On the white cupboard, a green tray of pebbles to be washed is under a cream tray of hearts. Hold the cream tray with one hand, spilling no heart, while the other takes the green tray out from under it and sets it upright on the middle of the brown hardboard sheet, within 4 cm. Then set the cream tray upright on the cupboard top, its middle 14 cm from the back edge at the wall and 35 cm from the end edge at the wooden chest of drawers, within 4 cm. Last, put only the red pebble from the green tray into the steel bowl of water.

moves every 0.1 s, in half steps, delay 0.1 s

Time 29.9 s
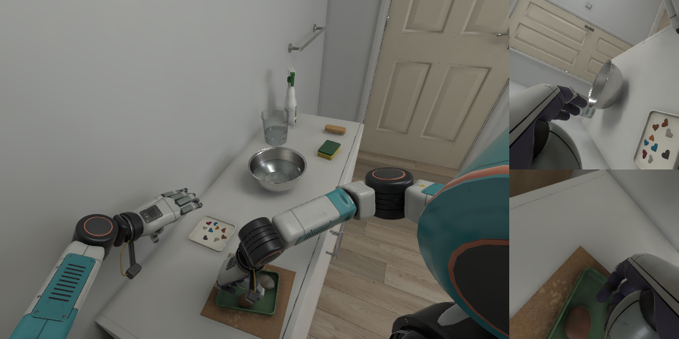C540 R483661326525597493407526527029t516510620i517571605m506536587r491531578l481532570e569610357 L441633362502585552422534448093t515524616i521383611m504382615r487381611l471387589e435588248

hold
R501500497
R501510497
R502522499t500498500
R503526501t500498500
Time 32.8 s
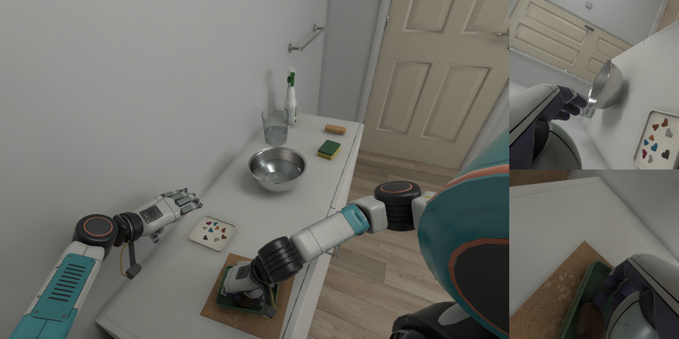C540 R483670326508600498404509528018t516516610i519562604m506535584r491530575l482532568e577621357 L441633362502585552422534448093t515524616i521383611m504382615r487381611l471387589e435588248

R500494500
R500492500t500502499m500500499r500500498
R500488500m500499498l501500499
R500484500t500502499i501495498m500499497r500499496l501500498
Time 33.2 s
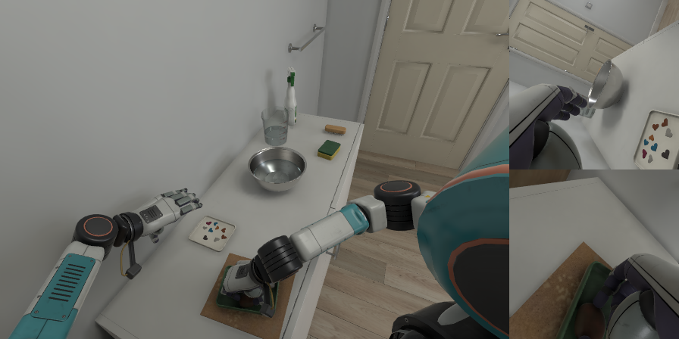C540 R483669326508600498404509528017t516517609i519562604m507535583r492530575l482532567e577620357 L441633362502585552422534448093t515524616i521383611m504382615r487381611l471387589e435588248

R500482500t500503498i501494497m500499496r500499496l501499497
R502478499t500504499m500499496r500499496l501499497
R502476499t500505498i501493496m500499496r500499496l501500497
R500478500t499506498m500499496r500499496l501500497
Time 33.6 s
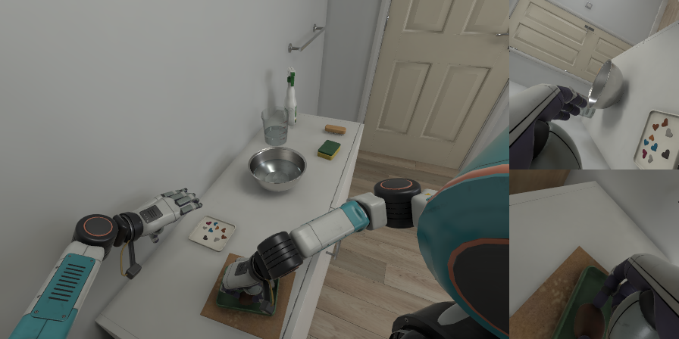C540 R483665326508600498404509528016t516517609i519562604m507534579r492529571l482531564e577619357 L441633362502585552422534448093t515524616i521383611m504382615r487381611l471387589e435588248

R500486500t499506497i501492495m500499496r500500496l501500497
hold
Rt499507497i501490495m500500496r500500496l501500497
hold
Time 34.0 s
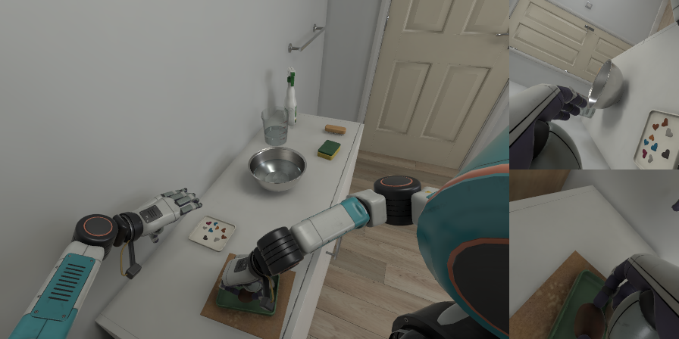C540 R483662326508600498404509528015t516518610i518562604m507533574r492529567l483531560e577617358 L441633362502585552422534447093t515524616i521383611m504382615r487381611l471387589e435588248

hold
R500500500m500500498r500500497 L500498500
R501500502 L501500502
R502500504 L503498501
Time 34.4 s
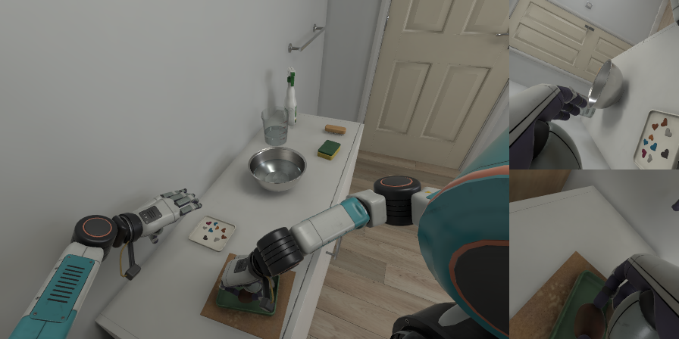C540 R483662326508600498404509528015t516518610i518562604m507533571r492529565l483531558e576617358 L441633361502585552422534447093t515524616i521383611m504382615r487381611l471387589e435588248

hold
hold
R499500498
hold
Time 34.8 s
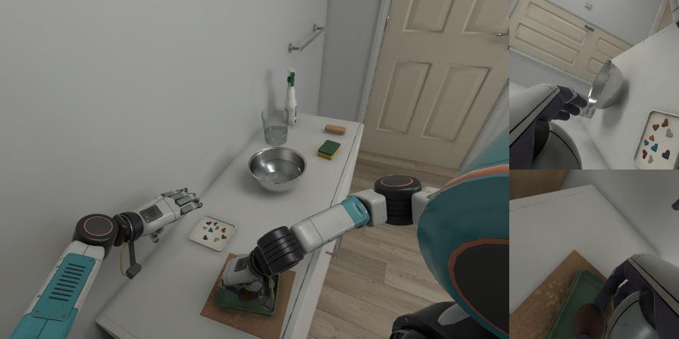C540 R483662326508600498404509528015t516518610i518562604m507533570r493529564l483531557e577617358 L441633362502585552422534448093t515524616i521383611m504382615r487381611l471387589e435588248

R502496504
R504490514502502504500
R508484527503506507500
R513476543505508511500
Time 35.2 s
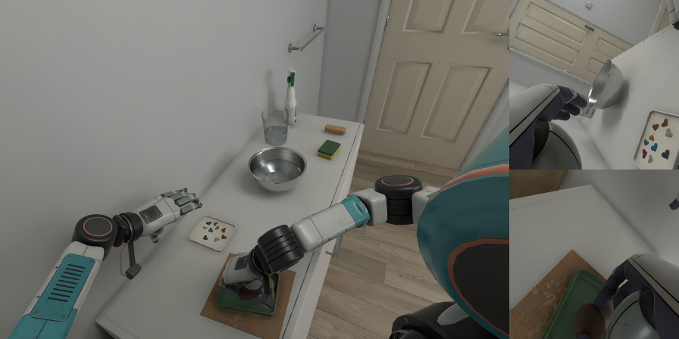C540 R483662328507600498404508529015t516518610i518562604m507533570r493529564l483531557e578617359 L441633362502585552422534448093t515524616i521383611m504382615r487381611l471387589e435588248

R516466561507510515500
R521458576508514518500
R524454586509516520500
R525452590510516522500
